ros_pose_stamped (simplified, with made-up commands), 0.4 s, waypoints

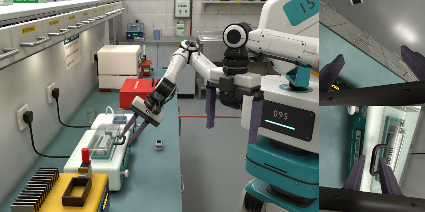R 375 -502 150, 41 -42 -81, 57 -57 59, 30. L 372 -28 334, 0 0 -100, 0 100 0, 128. Camera 1081 450 698, -64 -69 -33, -73 68 0
right_pose: {position: {x: 0.3749, y: -0.5024, z: 0.1499}, orientation: {x: 0.880, y: 0.363, z: 0.116, w: 0.285}}
right_gripper: {position: 0.0304}
left_pose: {position: {x: 0.3720, y: -0.0283, z: 0.3344}, orientation: {x: 0.000, y: -1.000, z: 0.000, w: 0.000}}
left_gripper: {position: 0.1280}

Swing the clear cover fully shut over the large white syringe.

right_pose: {position: {x: 0.3499, y: -0.4762, z: 0.2166}, orientation: {x: 0.883, y: 0.364, z: 0.113, w: 0.275}}
right_gripper: {position: 0.0764}
left_pose: {position: {x: 0.3716, y: -0.0280, z: 0.3344}, orientation: {x: 0.000, y: -1.000, z: 0.000, w: 0.000}}
